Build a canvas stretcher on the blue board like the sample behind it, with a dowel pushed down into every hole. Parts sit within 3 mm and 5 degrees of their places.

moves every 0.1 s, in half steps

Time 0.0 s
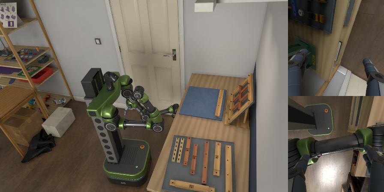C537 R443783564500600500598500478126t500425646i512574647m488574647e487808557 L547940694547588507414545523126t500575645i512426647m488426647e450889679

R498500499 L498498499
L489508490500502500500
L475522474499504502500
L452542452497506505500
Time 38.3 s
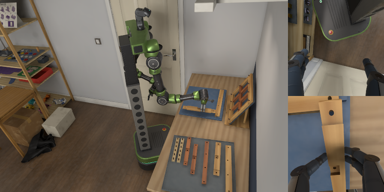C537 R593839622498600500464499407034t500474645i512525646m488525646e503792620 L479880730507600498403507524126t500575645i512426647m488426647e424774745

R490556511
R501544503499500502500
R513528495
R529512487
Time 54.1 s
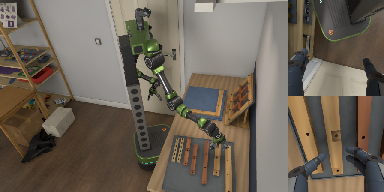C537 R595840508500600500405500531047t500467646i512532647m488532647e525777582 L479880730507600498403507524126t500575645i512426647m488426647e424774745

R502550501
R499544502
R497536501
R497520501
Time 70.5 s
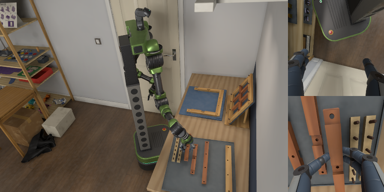C537 R539837514501600500403501524025t500479644i512521646m488521646e499790601 L479880730507600498403507524126t500575645i512426647m488426647e424774745

R545462598500472500500
R555486620502464501500
R558496627502462501500
R558498627500462500500
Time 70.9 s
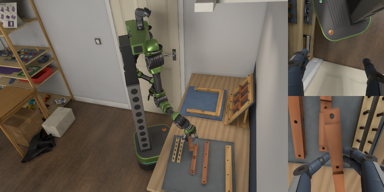C537 R549834534500600500400500504025t500479644i512521646m488521646e498792612 L479880730507600498403507524126t500575645i512426647m488426647e424774745

R559500625501462498500
R557500624501462498500
R559500625503462499500
R558500627502462501500
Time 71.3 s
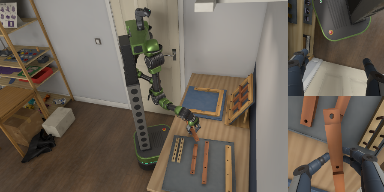C537 R559834556500600499402500481025t500479644i512521646m488521646e493792622 L479880730507600498403507524126t500575645i512426647m488426647e424774745

R558498627502462501500
R559498625501462498500
R557498624503462499500
R559500625503462499500
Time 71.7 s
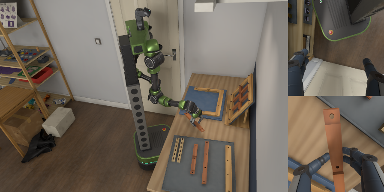C537 R569834578500600499409499459025t500479644i512521646m488521646e489792626 L479880730507600498403507524126t500575645i512426647m488426647e424774745

R559500625503464499500
R560500623501464498500
R560500623501462498500
R560500623503462499500
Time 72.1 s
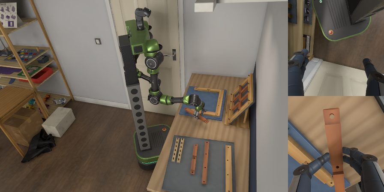C537 R580834599500600499421499439025t500479644i512521646m488521646e488792625 L479880730507600498403507524126t500575645i512426647m488426647e424774745

R561498626503462499500
R561498626503462499500
R561498626503462499500
R562500624503462499500
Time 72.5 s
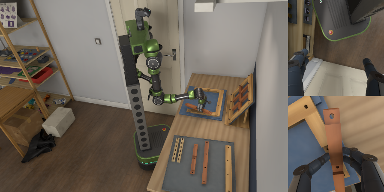C537 R590834621500600500437500423025t500479644i512521646m488521646e493792622 L479880730507600498403507524126t500575645i512426647m488426647e424774745

R562500624503462499500
R562498624501462498500
R559498620500464500500
R550498603500470500500t500513496i500487496m500487496
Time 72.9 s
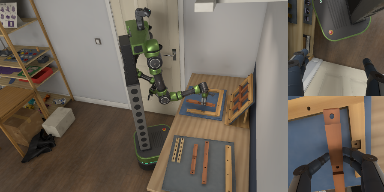C537 R600834643500600499456499410025t500479644i512521646m488521646e505791622 L479880730507600498403507524126t500575645i512426647m488426647e424774745

R539498579502476501500
R524498547503486499500
hold
hold
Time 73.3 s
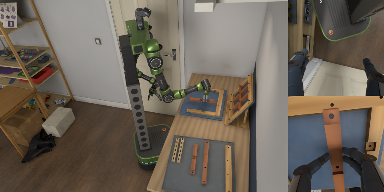C537 R605834651500600500463500407025t500479645i512520646m488521646e513790624 L479880730507600498403507524126t500575645i512426647m488426647e424774745

hold
hold
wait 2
R499498497
R497498496
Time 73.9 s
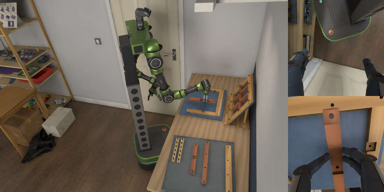C537 R605834651500600500463500407025t500479645i512520646m488521646e513790624 L479880730507600498403507524126t500575645i512426647m488426647e423774745

hold
hold
hold
R498516499499500502500
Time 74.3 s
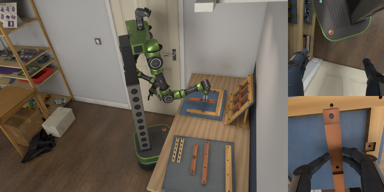C537 R604834651500600500463500407025t500479645i512520646m488521646e513790624 L479880730507600498403507524126t500575645i512426647m488426647e424774745

R497534501498500504500
R496550500497500505500
R496552500499500506500
R497546501
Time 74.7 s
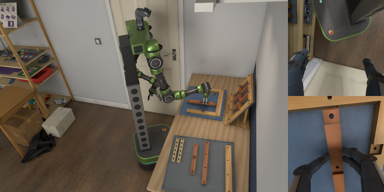C537 R604843651497600499463498407025t500479645i512520646m488521646e513790624 L479880730507600498403507524126t500575645i512426647m488426647e424774745

R500536500
R509522495
R521510490
R532502485
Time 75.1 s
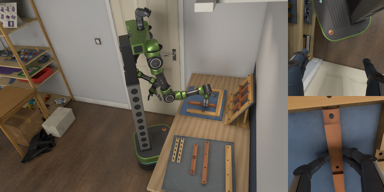C537 R606847650496600499463498407025t500479645i512520646m488521646e515790624 L479880730507600498403507524126t500575645i512426647m488426647e424774745

R537500483
R535500484
R528500489
R516500495
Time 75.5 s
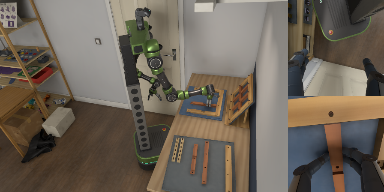C537 R612847648496600499463498407025t500479645i512520646m488521646e521788624 L479880730507600498403507524126t500575645i512426647m488426647e423774745

hold
hold
hold
R501498498t500507498i500494498m500493498
R501494498t500499500i500499500m500499500
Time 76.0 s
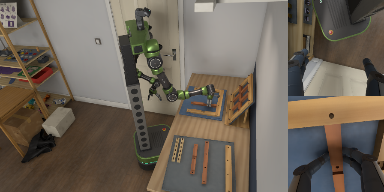C537 R613847648496600499463498407025t500478645i512521646m488521646e522788624 L479880730507600498403507524126t500575645i512426647m488426647e423774745

R501478498t500499500i500501500m500502500
R498458495498502499500t500498500i500503500m500503500
R491438478498506499500t500497500i500504500m500504500
R478432454500512500500i500504500m500504500
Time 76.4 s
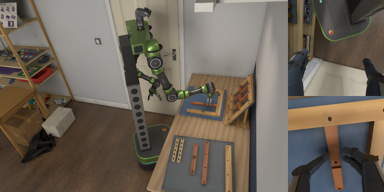C537 R612839645497600498461497408032t500475645i512524646m488524647e521788624 L479880730507600498403507524126t500575645i512426647m488426647e424774745

R462450414500524500500t500497500i500503500
R445474380500534500500i500502500m500502500
R437492356500540500500
R434498349500540500500t500499500
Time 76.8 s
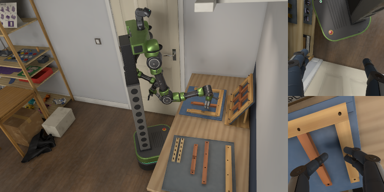C537 R603835625497600500444498417036t500473645i512526646m488527647e512790620 L479880730507600498403507524126t500575645i512426647m488426647e424774745

R434502349500540500500
R434502349498540499500
R435502348498542499500
R435502348498542499500
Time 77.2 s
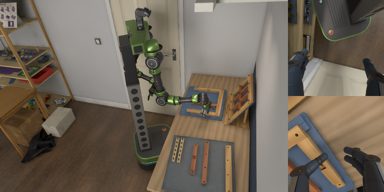C537 R592835598498600501425499433037t500472645i512526646m488527647e502792619 L479880730507600498403507524126t500575645i512426647m488426647e423774745

R435502348498542499500
R436502348497540501500
R436502348497540501500
R436502348497540501500
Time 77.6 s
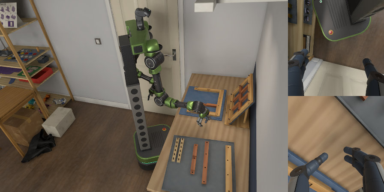C537 R581835572498600501411499454037t500472645i512526646m488527647e499792617 L479880730507600498403507524126t500575645i512426647m488426647e423774745

R436502348498542499500
R437502347498542499500
R435502346497542501500
R435502346497542501500
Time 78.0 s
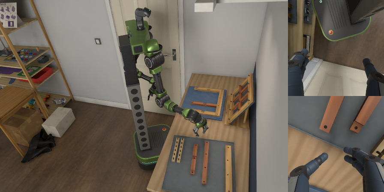C537 R570836546499600502403499477037t500472645i512526646m488527647e502791611 L479880730507600498403507524126t500575645i512426647m488426647e423774745

R435502348497540501500
R435500348497540501500
R437500347497540501500
R436500348497542501500
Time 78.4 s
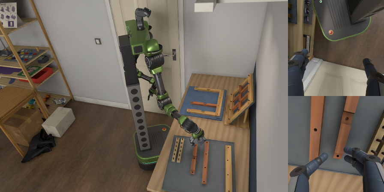C537 R559836519499600502400499502037t500472645i512526646m488527647e505789599 L479880730507600498403507524126t500575645i512426647m488426647e423774745

R439500352496540500500
R439500361496538498500
R449500386498532499500
R462500414498524499500
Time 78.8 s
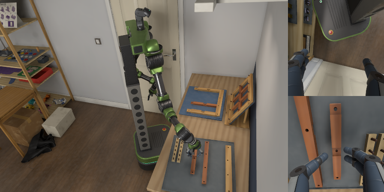C537 R549836496500600501403500524037t500472645i512526646m488527647e506783583 L479880730507600498403507524126t500575645i512426647m488426647e423774745

R479498452497514501500
hold
hold
hold
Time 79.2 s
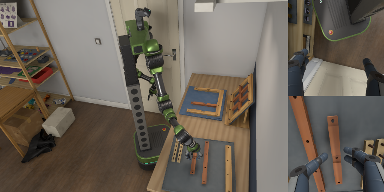C537 R547836491500600500404500528037t500472645i512526646m488527647e506781579 L479880730507600498403507524126t500575645i512426647m488426647e423774745

hold
hold
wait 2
R500498504
hold
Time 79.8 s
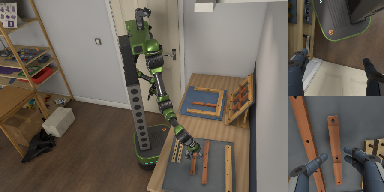C537 R547836491500600500404500528037t500472645i512526646m488527647e506781580 L479880730507600498403507524126t500575645i512426647m488426647e424774745

hold
hold
R501516503
R501536503
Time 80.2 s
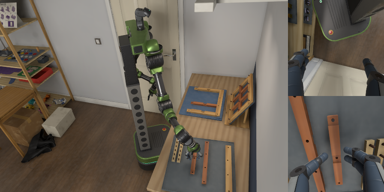C537 R547838492500600500404500528037t500472645i512526646m488527647e506781580 L479880730507600498403507524126t500575645i512426647m488426647e424774745

R501548503
R499550502
R499544502
R499536502
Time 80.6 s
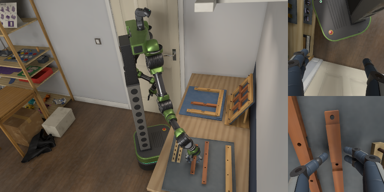C537 R547846492500600500404500528037t500472645i512526646m488527647e506781579 L479880730507600498403507524126t500575645i512426647m488426647e424774745

R499520502
hold
R499500502
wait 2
Rt500504500i500496500m500495500
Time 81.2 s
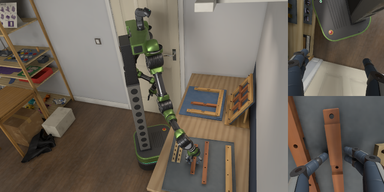C537 R547849492500600500404500528037t500472645i512526646m488527647e506781579 L479880730507600498403507524126t500575645i512426647m488426647e424774745

hold
Rt500504500i500496500m500495500
Rt500504500i500496500m500495500
Rt500504500i500496500m500495500
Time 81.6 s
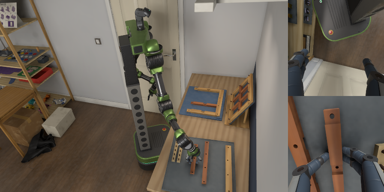C537 R547848492500600500404500528027t500477645i512522647m488521647e506781579 L479880730507600498403507524126t500575645i512426647m488426647e424774745

Rt500499500i500496500m500500499
Rt500503499i500498499m500497499
Rt500510497i500494498m500493498
Rt500516494i500490496m500488496
Rt500516494i500489496m500488496
R499488502i500488496m500487496
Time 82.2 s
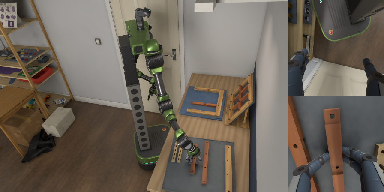C537 R547849492500600500404500528025t500479644i512521646m488520646e506781579 L479880730507600498403507524126t500575645i512426647m488426647e424774745

R499470502t500514495
R503446508
R506424519500496500500
R516426548500490500500
